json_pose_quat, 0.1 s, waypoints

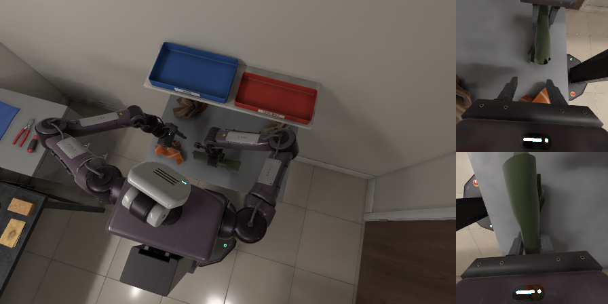R 349 -21 827, 0 0 -100, 100 -2 0, 30. L 371 165 872, -2 -57 -82, -100 2 1, 60. Base. Camera 66 -163 2041, 27 8 -96, 27 -96 0
{"right": {"position": [0.349, -0.021, 0.827], "rotation": [0.000, -0.713, -0.701, 0.000], "gripper": 0.030}, "left": {"position": [0.371, 0.165, 0.872], "rotation": [0.215, 0.669, -0.681, 0.206], "gripper": 0.060}, "base": [0.000, 0.000, 0.000]}

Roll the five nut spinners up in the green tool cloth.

{"right": {"position": [0.329, -0.022, 0.807], "rotation": [-0.003, -0.713, -0.701, 0.001], "gripper": 0.025}, "left": {"position": [0.371, 0.164, 0.873], "rotation": [0.214, 0.671, -0.679, 0.207]}}
